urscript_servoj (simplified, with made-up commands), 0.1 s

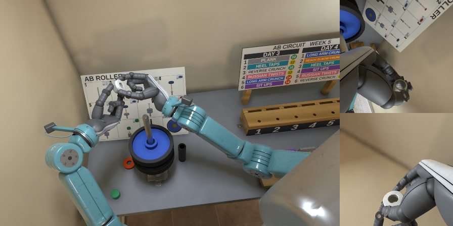R joints 51 -9 -32 91 -8 -22 120, 617 102 1232, 30 89 36, 93 -35 10, 19, tips 15 22 124, 14 68 125, 7 44 64. L joints 57 13 0 93 80 -78 159, 621 123 1220, 48 -71 52, -6 56 83, 14, tips 15 -26 124, 15 -66 126, 7 -45 63. Torso joints 282. Base. Camera 140 232 1683, 54 -32 -78, -56 -83 -5
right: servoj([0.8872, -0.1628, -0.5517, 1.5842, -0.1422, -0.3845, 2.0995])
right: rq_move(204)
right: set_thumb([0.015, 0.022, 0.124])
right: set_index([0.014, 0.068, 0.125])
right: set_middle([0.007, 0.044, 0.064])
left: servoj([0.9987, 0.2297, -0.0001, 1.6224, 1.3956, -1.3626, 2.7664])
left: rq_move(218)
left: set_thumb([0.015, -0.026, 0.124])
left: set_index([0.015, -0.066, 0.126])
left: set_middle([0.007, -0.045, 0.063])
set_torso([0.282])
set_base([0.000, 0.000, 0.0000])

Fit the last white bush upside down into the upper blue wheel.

right: rq_move(243)
right: set_thumb([0.017, 0.048, 0.116])
right: set_index([0.019, 0.043, 0.116])
right: set_middle([0.007, 0.044, 0.063])
left: servoj([0.9832, 0.2567, 0.0043, 1.6401, 1.4031, -1.3837, 2.7412])
left: rq_move(202)
left: set_thumb([0.015, -0.022, 0.124])
left: set_index([0.015, -0.071, 0.125])
left: set_middle([0.006, -0.044, 0.069])
set_base([0.000, 0.000, -0.0002])
